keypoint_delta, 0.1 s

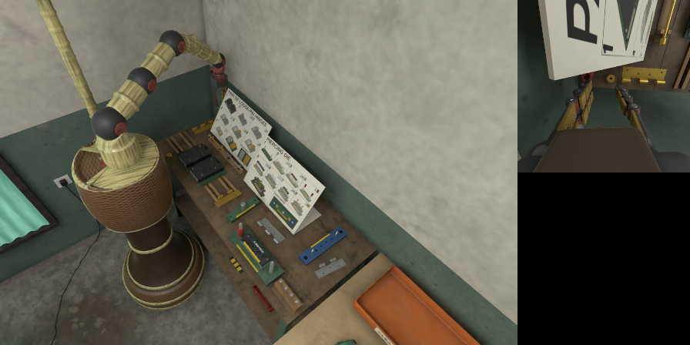R -208 1212 1621, -2 100 -1, -72 -2 -69, 48. Base. Camera 2173, 2 76 65, 100 -3 0

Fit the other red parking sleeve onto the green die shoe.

R521529514506499499497501510 B500500500
